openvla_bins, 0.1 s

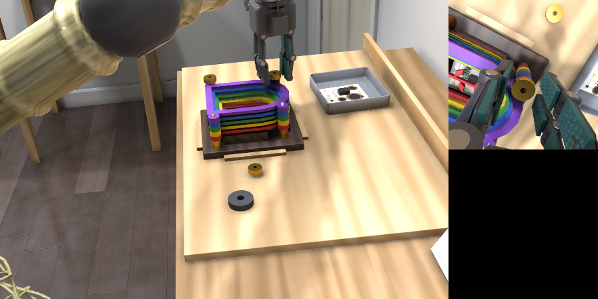R 103 -162 1198, 8 84 53, 97 -20 17, 36. Camera 640, -8 -84 -54

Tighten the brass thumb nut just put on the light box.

128 128 128 125 95 107 83
